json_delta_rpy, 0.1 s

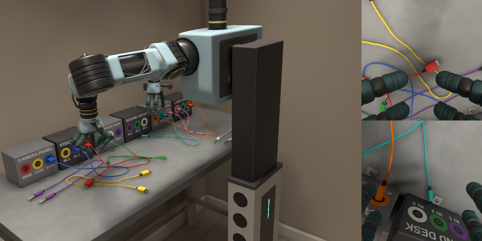R 489 -114 143, 0 0 -100, -44 90 0, 100, tips 19 -58 131, 19 58 131, -19 58 131, -19 -58 131. L 327 368 140, 0 0 -100, 26 97 0, 25, tips 19 21 109, 19 -20 109, -19 -20 109, -19 20 109. Base. Camera -643 1021 641, 62 -71 -33, -77 -64 -4

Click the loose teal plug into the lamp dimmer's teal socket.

{"right": {"position": {"x": 0.1, "y": 10.6, "z": 2.2}, "rotation": {"roll": 0.2, "pitch": -0.4, "yaw": 0.6}}}
